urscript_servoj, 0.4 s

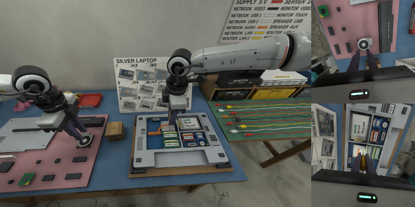R joints 107 21 -110 97 -75 75 -23, 448 -68 933, 0 0 -100, -100 -6 0, 17. L joints 100 68 -105 118 -89 84 -37, 394 307 913, 0 0 -100, 100 5 0, 26. Torso joints 360. Base. Head 0 45. Camera 151 0 1332, 71 0 -71, 0 -100 0
servoj([1.8670, 0.3704, -1.9219, 1.6875, -1.3139, 1.3122, -0.3997]) # right
rq_move(221) # right
servoj([1.7502, 1.1790, -1.8246, 2.0538, -1.5547, 1.4604, -0.6516]) # left
rq_move(203) # left
set_torso([0.360])
set_base([0.000, 0.000, 0.0000])
set_head([-0.0012, 0.7850])

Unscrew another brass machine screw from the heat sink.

servoj([1.9304, 0.3471, -2.0025, 1.6954, -1.2572, 1.2459, 0.5345]) # right
rq_move(255) # right
servoj([1.7493, 1.1789, -1.8250, 2.0538, -1.5554, 1.4593, -0.6517]) # left
rq_move(204) # left
set_base([0.000, 0.000, -0.0004])
set_head([-0.0023, 0.7848])
